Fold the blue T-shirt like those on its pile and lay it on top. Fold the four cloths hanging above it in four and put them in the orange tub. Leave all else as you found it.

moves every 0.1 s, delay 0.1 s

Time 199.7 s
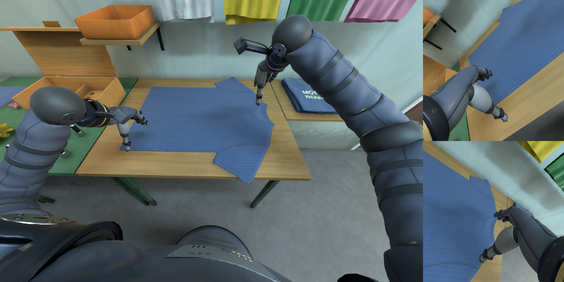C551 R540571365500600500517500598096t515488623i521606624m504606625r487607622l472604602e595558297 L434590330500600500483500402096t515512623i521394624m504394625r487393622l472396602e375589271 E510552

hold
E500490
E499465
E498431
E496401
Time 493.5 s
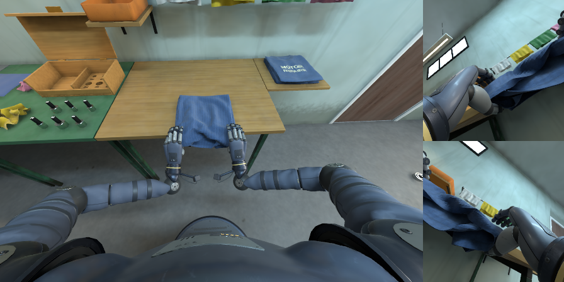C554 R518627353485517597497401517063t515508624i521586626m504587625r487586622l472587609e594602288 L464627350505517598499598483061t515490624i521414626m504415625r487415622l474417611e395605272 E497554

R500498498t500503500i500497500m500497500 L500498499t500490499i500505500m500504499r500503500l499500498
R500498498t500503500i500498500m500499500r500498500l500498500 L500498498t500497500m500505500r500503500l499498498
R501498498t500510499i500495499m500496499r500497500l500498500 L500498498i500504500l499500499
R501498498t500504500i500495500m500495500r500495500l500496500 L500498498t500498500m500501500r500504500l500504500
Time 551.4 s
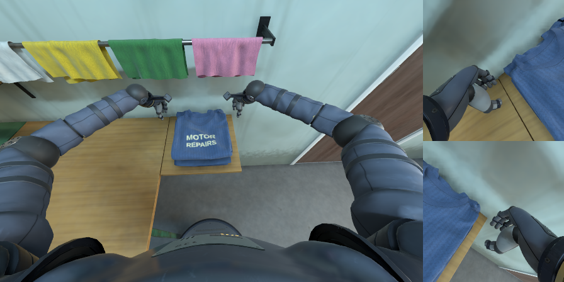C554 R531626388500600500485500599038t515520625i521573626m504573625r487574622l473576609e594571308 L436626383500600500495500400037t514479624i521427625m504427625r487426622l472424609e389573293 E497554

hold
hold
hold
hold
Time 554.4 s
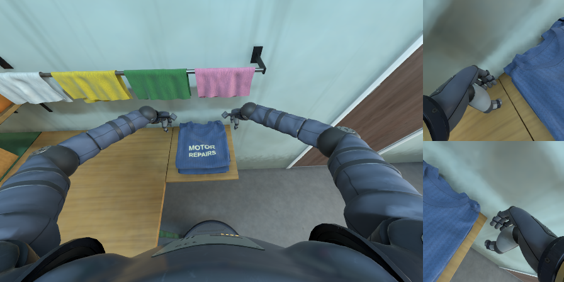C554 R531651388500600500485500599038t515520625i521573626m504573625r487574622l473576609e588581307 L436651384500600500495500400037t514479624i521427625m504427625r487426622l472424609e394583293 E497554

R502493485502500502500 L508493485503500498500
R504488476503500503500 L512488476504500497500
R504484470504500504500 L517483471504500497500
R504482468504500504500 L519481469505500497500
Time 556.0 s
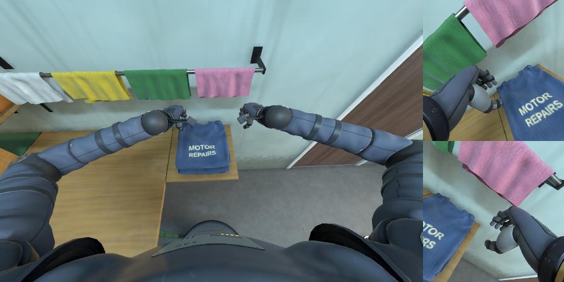C554 R535613360488597523486475596038t515520625i521573626m504573625r487574622l473576609e617571288 L468613357509596525496525403037t514479624i521427625m504427625r487426622l472424609e388582288 E497554

R501465496502500500500 L519466497502500500500e514488519
R501465498502500500500 L518465498502500500500e514485519
R501464499 L517464499e515485519
R501463500 L516463501e516484519
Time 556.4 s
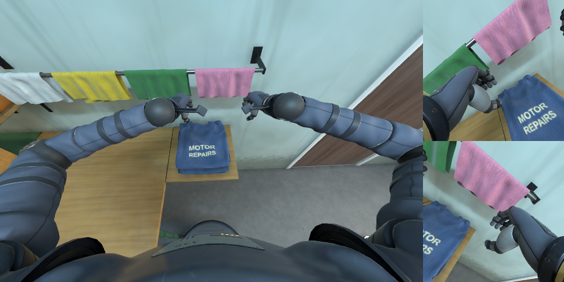C554 R535598359488596527486471595038t515520625i521573626m504573625r487574622l473576609e618565288 L476598356509595529496529405037t514479624i521427625m504427625r487426622l472424609e394577296 E497555

R501463501 L514462502e517482518
R500462503499500500500 L513462504499500500500e516479517
R500462505498500500500 L512463506498500500500
R500462508498500500500 L511462508497500500500
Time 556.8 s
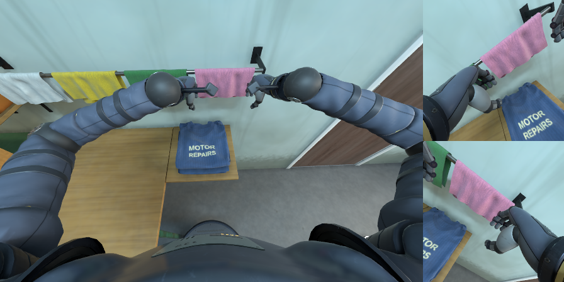C554 R536580360488596526486472595038t515520625i521573626m504573625r487574622l473576609e617557292 L483579357510595528496529404037t514479624i521427625m504427625r487426622l472424609e403567305 E497554

R500462510497500500500 L510462510497500500500
R499463513495500499500 L509463514496500500500
R499466518494500499500 L508466518494500500500
R498474527492500499500 L505474527491500500500
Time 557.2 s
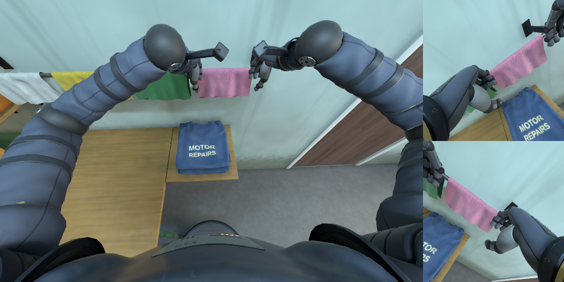C554 R536565363488597522486477596038t515520625i521573626m504573625r487574622l473576609e614552296 L487565361509597524496524403037t514479624i521427625m504427625r487426622l472424609e409560310 E497554

R498482535489500498500e474482523 L502483535489500501500e512488505
R497490536489500498500 L500490536489500501500e520481507
R497495532490500498500 L500495533490500501500e521482507
R499498524493500499500e485495509 L499497525493500500500e517487504
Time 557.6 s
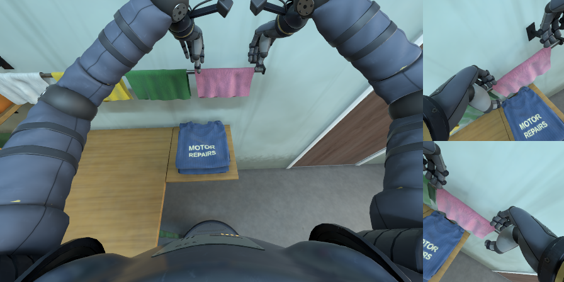C554 R535557376491599507485492599038t515520625i521573626m504573625r487574622l473576609e603545305 L488557373509599508495509400037t514479624i521427625m504427625r487426622l472424609e419551314 E497555

R500498516495500499500e483496510 L499499516495500500500
R500497508e490497506 L500498507
hold
L499500500
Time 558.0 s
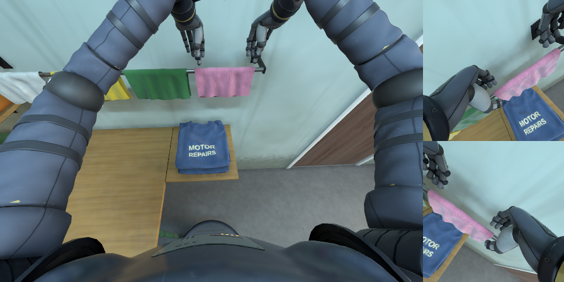C554 R534556383492600498485501599038t515520625i521573626m504573625r487574622l473576609e596541310 L488556381508600499495500400037t514479624i521427625m504427625r487426622l472424609e425546315 E497555

R500501499
hold
hold
R501502502 L499502502
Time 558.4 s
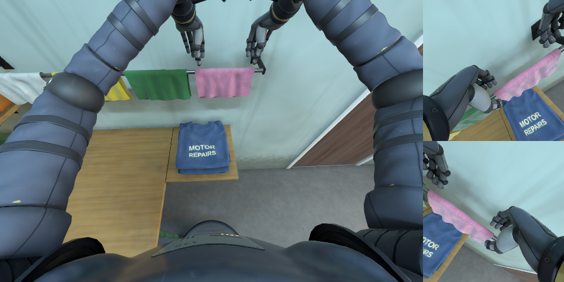C554 R535556383492600498485500599038t515520625i521573626m504573625r487574622l473576609e596542310 L488556381508600500495501400037t514479624i521427625m504427625r487426622l472424609e425547315 E497554

R502505504t500501500i500499500 L498505504
R502509507 L497508507
R502511509r500499500l500499500 L497511509t501499500r500501500l500501500
R502513509 L498514509m500501500
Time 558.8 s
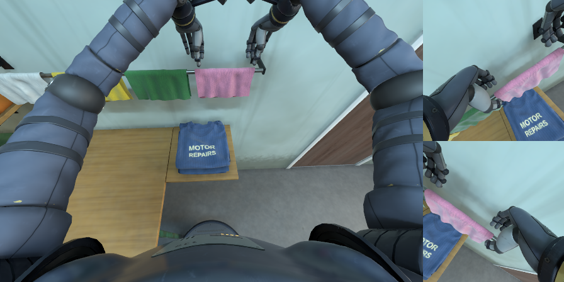C554 R535559386492600498485500599037t515521625i521573626m504573625r487574622l473576609e596544311 L487559384508600500495501400037t514479624i521427625m504427625r487426622l472424609e425548315 E497554

R501514507 L499515507
R501516504 L499514504
R500515502 L500514502
R500513501 L500514501
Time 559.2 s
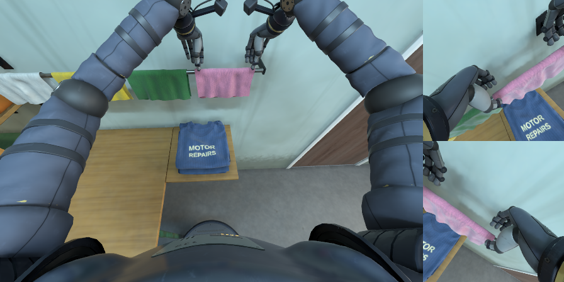C554 R536566388492600498485500599037t515521625i521573626m504573625r487573622l472575609e596547311 L487565386508600500495500400036t515478624i521427625m504428625r488427622l472425609e424552315 E497554

R500512500 L500512501
R500509500 L500510500
R500506500 L500507500
R500503500
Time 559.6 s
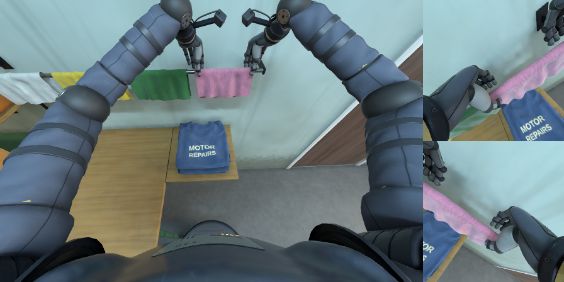C554 R536570389492600499485500599037t515521625i521573626m504573625r487573622l472575609e596549310 L487570387508600500495500400036t515478624i521427625m504428625r488427622l472425609e424554315 E497554

hold
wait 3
Rt500503499i500498499r500497500l500497500 Lt500499500r500503500l500503500
Rt501508499i500495499m500498500 Lt500494499i500502500m500501500
Rt500502500i500498500m500499500 Lt500499500i499500500m500500501
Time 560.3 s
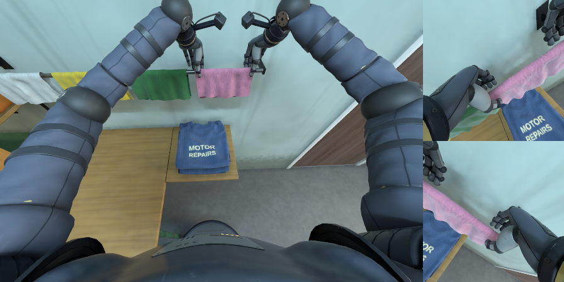C554 R536571389492600499485500599036t515522625i521572626m504573625r487572622l472574609e596549310 L487571387508600500495501400036t515478624i521427625m504428625r488428622l472426609e424555315 E497554

Rt501505499i500498500m500499500 Lt500495499i500502500m500502500
Rt500498500i500500501m500498500 Lt500501500i500502500m500502500
Lt500498500
Lt500502501m500501500
Lt500498500i500501500m500501500r500505500l500505500
Rt500501500i500497499r500497500l500497500 Lt500499500i500502500m500503500r500503500l500503500
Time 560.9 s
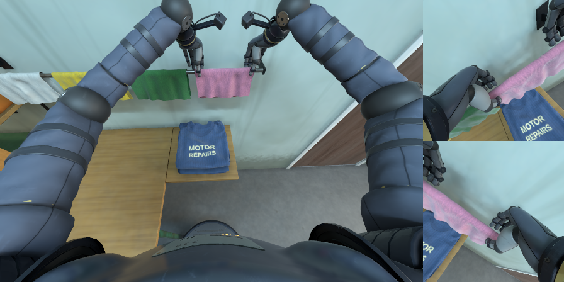C554 R536571389492600499485500599030t515524624i521569626m504570625r487570622l472572609e596549310 L487571387508600500495501400030t515475624i521430625m504430625r488430621l472428609e424555315 E497554

Rt500505500i500495499m500499500 Lt500498500i500501500m500501500r500504500l500504500
Rt500501500i500498499m499500500 Lt500494499i500503500m500502500r500502500l500503500
Rt500504499i500497499m500498499 Lt500501500i500499500
Rt500500501i500501500m500497500 Lt500496499i500502499m500502499r500503500l501503500
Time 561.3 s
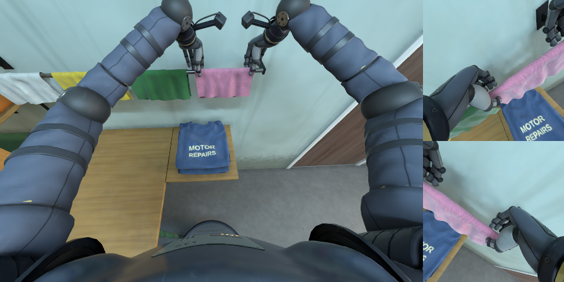C554 R536571389492600499485500599025t515527624i521565625m504569625r487567622l472569609e596549310 L487571387508600500495501400025t515472624i521432625m504432625r488435622l472433609e424555315 E497554

Rt500503500i500499500m500499500r500496500l500495500 Lt500501501i500501500m500501500r500498500l501497500
Rt500507499i500497500m500499500 Lt500497500i500502500m500501500r500502500l500501500
Rt500499500i500501500m500499500r500501500l500501500 Lt500493499i500503500m500502500
Rt500501500m500500501r500498500l500498500 Lt499500500i500500501m500499500r500501500l500502500
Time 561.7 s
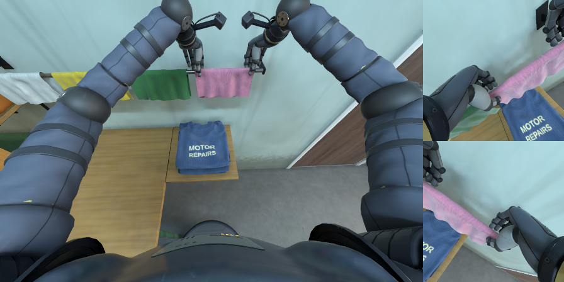C554 R536571389492600499485500599022t515529624i521564625m504567625r487564622l472566609e596549310 L487571387508600500495501400023t515472624i521433625m504434625r488435622l473433609e424555315 E497554

Rt500505499i500499500m500499500 Lt500496499i500501500m500501500r500502500l500502500
Rt501511497i500495499m500498499 Lt500499500i500501500m500502500r500498500l500499500
Rt501513497i499494499m500497499r500498500 Lt500496499m500501500r500502500l500502500
Rt500501500i500502500m500500501 Lt501491498i500504499m500502499
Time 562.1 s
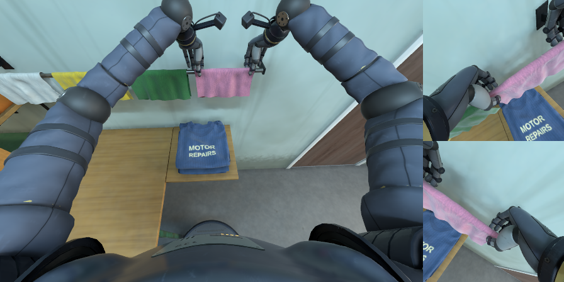C554 R536571389492600499485500599018t515531624i521563625m504566625r487562622l472564609e596549310 L487571387508600500495501400020t515471624i521435625m504435625r488437622l472435609e424555315 E497554

Rt500505499i500499500m500499500l500499500 Lt501487497i500506499m500502499r500503500l500503500
Rt501510497i500496499m500498499r500499500
Ri500495499 Lm500502500
Rt501511497i500495499r500499500 Lt501488497r500501500l500501500
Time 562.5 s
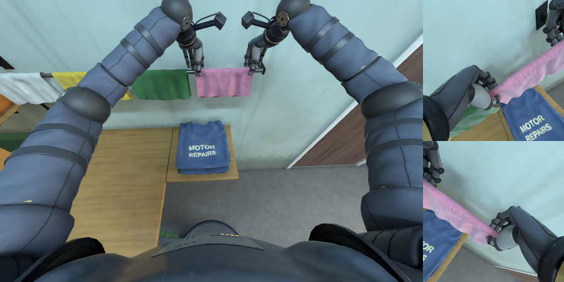C554 R536571389492600499485500599017t515532624i521564625m504564624r487561622l472563609e596549311 L487570387508600500495501400017t515469624i521437625m504437624r488440622l472438609e424555315 E497554

Rt501511497m500499500 Li499506499m500502500r500502500
Rl500499500 Lt501487496i499506498l500501500
Rt501512497m500498500r500499500 Lm500503499
Ri499494499 Li500507498l501501500
R500499502 L499499502r500501500
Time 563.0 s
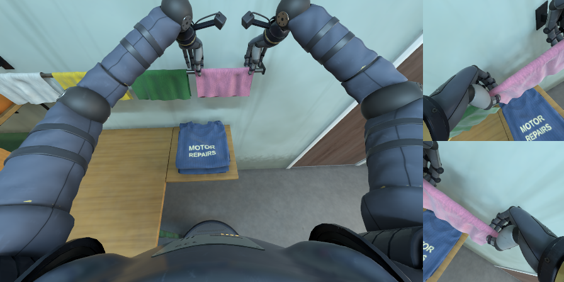C554 R536571389492600499485500599016t516532624i521564625m504563625r487561622l472562609e596549311 L487570387508600500495501400016t515469624i521437625m504438625r488441622l472439609e424555315 E497554

R500497502m500498499r500498500l501499500 L499498502
R500496502t501513496i500493498m500497499 L500497502
R499496502l500499500 L500497502
R499497502m500498500l500499500 L500497502
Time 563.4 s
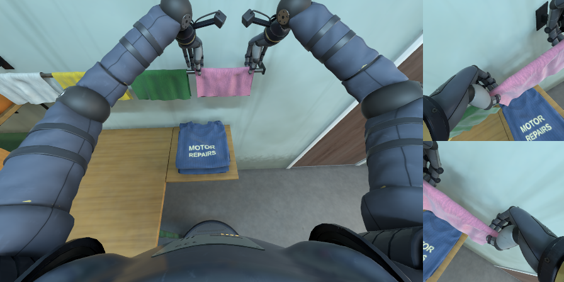C554 R536569389492600499485500599015t516532624i520563625m504562624r487559622l473561609e596549311 L487569387508600500495501400015t516468624i521438625m504438624r487441622l473440609e424554315 E497554

R500498502 L500499502
R500500502r500499500 L500500502
R500500502l500499500 L500500502t500495499r500501500l500501500
R500499502m500499500 L500500502
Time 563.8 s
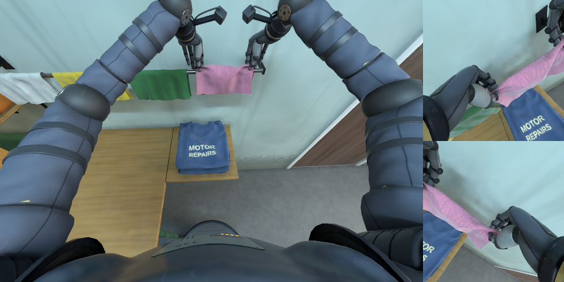C554 R536568389492600499485500599003t517541622i521558624m504561624r487558622l473560609e596548311 L487567387508600500495501400004t516460621i521442624m504440624r488442622l473440609e425553316 E497554

L499499501m500501500
R499498501i500498500r500499500 L499498501i500503499r500501500l500501500
R499497501t500504499 L500497501t500495498m500501500
R500497500 L500497501t500496499m500501500
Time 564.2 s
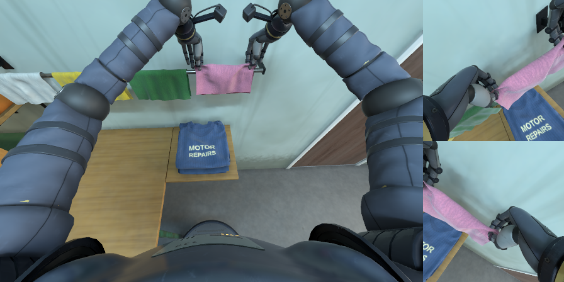C554 R536567389492600499485500599002t517542621i521558624m504560624r487558622l472559609e596547311 L487567387508600500495501400002t516458622i521442624m504441624r488443622l473441609e424553315 E497554

R500497500t500504499i500497499m500498499l500499500 L500497500
R500497500r500499500 L500497499
R500498499t500505499 Lm500501500r500501500l500501500
R500499499 Lt500497499i500503499
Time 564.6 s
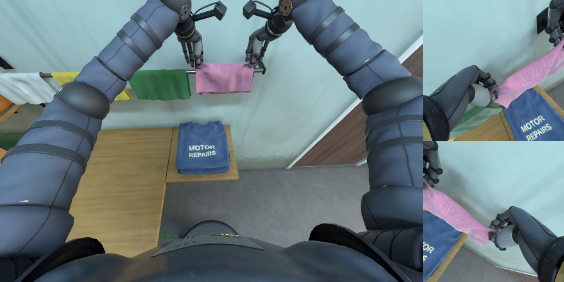C554 R536566389492600499485500599002t517542622i521558624m504560624r487557622l472559609e595547311 L487566387508600500495500400000t516457621i521442624m504441624r488443622l473441609e425552315 E497554

L500499500
Ri500496499m500498500r500499500l500499500 Lt500496499i500504499
hold
Rt499505498 Lm500501500r500501500
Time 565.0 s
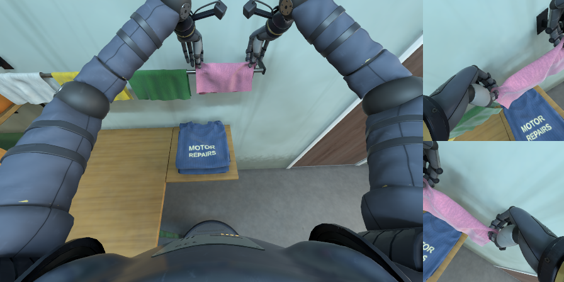C554 R536565389492600499485500599001t517543622i521558625m504560625r487556622l472558609e595547311 L487565387508600500495501400000t516457622i521442624m504442624r488444622l473442609e425552315 E497554

Ri500495499m500497499l500499500 Ll500501500
hold
Rt499506498r500499500 Lm500501500
Li499505499
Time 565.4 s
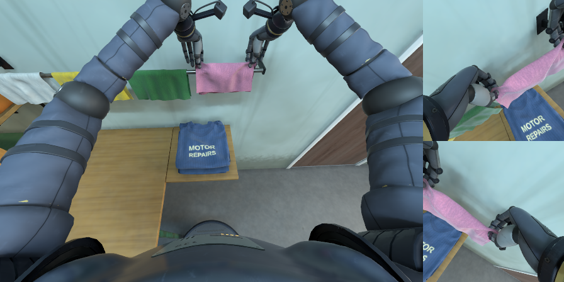C554 R536565389492600499485500599001t517542622i521557625m504559625r487555622l472557609e595547311 L487565387508600500495501400000t516457622i521442624m504442624r488445622l473443609e425552315 E497554

Rl500499500
Ri499495498 Lt500495499m500502500r500501500
Rm501497500 Ll500501500
Lt500494498i500505498
